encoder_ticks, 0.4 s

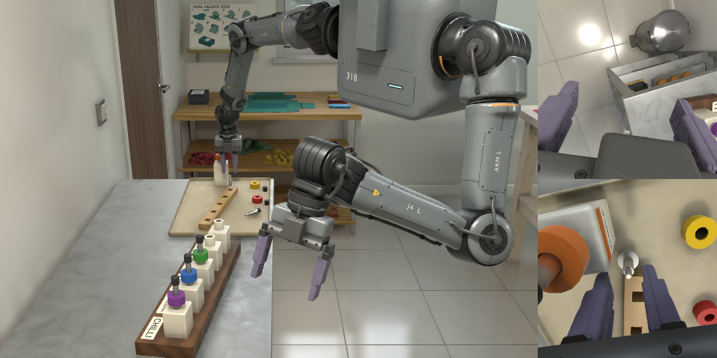R joints 44 86 -148 58 16 29 46, 8 -789 935, 0 1 -100, -82 58 1, 31. L joints 13 18 -24 118 41 -110 19, 489 219 1142, 33 1 -94, 50 -85 17, 94. Torso joints 638. Camera 967 874 1640, -52 -77 -36, -82 57 -1
2547,3031,366,2704,2228,2379,2574,31,2197,2248,1775,3391,2511,799,2266,94,638

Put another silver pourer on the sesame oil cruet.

2295,2933,507,2585,2344,2370,2703,31,2197,2247,1775,3391,2511,800,2266,94,639
